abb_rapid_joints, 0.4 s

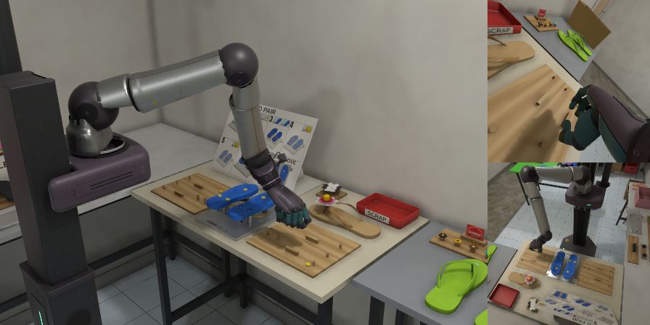R joints 44 75 32 96 67 -58 -35, 495 -238 62, 0 0 -100, 17 -98 0, 13, tips 17 27 106, 18 67 108, 7 44 74, -10 40 66, -21 39 59. Torso joints 871. Base. Camera -463 -1082 800, 63 68 -38, 73 -69 -3
MoveAbsJ [44.2,75.4,32.2,96.4,66.5,-57.6,-35.3], vmax, fine, tool0;
g_MoveTo 13.0;
Set_thumb [17.1,27.2,106.4];
Set_index [17.6,66.8,107.7];
Set_middle [6.5,43.6,74.4];
Set_ring [-9.5,39.9,65.8];
Set_little [-21.2,39.0,59.2];
Set_torso [870.6];
Set_base [0.0,0.0,0.0];

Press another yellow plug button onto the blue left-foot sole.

MoveAbsJ [51.5,78.9,29.2,89.7,69.6,-56.0,-35.3], vmax, fine, tool0;
g_MoveTo 13.6;
Set_thumb [17.1,26.9,105.9];
Set_index [17.1,66.3,107.4];
Set_middle [6.5,43.6,74.6];
Set_ring [-9.6,39.9,65.9];
Set_little [-21.1,39.0,59.2];
Set_base [0.0,0.1,0.0];
